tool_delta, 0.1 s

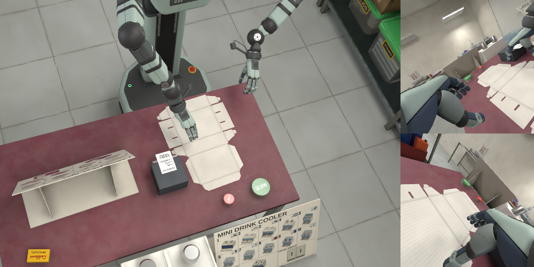R 147 1799 900, 10 99 3, 56 -3 -83, 81, tips 13 -10 103, 18 89 104, 3 90 105, -11 90 102. L 364 1733 1068, -26 89 -37, -24 31 92, 53, tips 13 -8 104, 18 -74 106, 3 -74 105, -10 -73 102. Base. Camera 1876, 10 90 44, 99 -11 0

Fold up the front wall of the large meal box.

R501501503499501499500t500500500 L511522534510510505498t500502500i500502500m500503500r500501500 B500500500
